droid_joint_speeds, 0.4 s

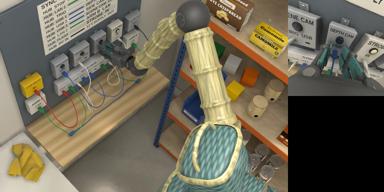R joints 134 20 -8 113 -17 53 -3, 856 -425 312, 95 -5 -30, -5 -100 2, 29. Torso joints 785. Base. Camera 41 466 1696, 30 -48 -82, -76 -64 11

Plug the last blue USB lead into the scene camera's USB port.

[0.03, -0.01, -0.01, 0.04, 0.00, 0.00, -0.01, 0.74, 0.000, 0.000, 0.000, 0.000]
